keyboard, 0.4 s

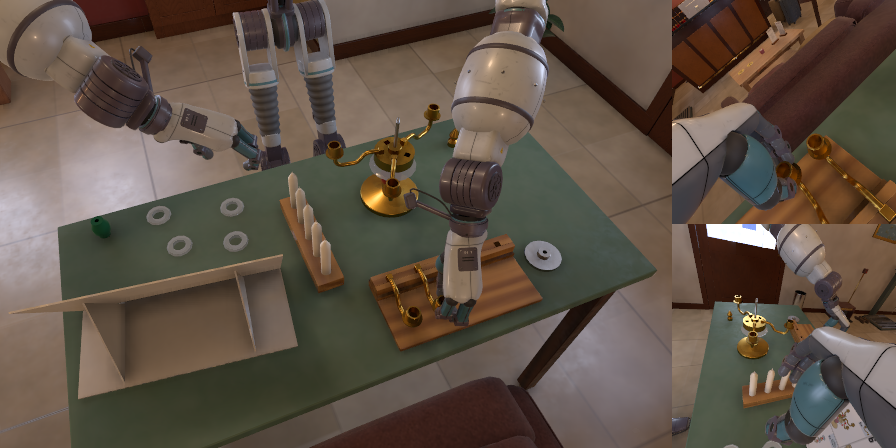R -211 680 702, 7 94 32, 98 -1 -19, 64, tips 22 16 153, 33 100 155, 9 100 154. L 208 853 477, -3 100 9, -9 -9 99, 18, tips 22 -36 153, 34 -75 155, 9 -74 153. Base. Camera 941, 0 79 62, 100 0 0

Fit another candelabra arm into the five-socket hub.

R> x1 L> r25 w1 x16 thumb 0 -3 -2 index -1 1 -2 middle 0 2 -1
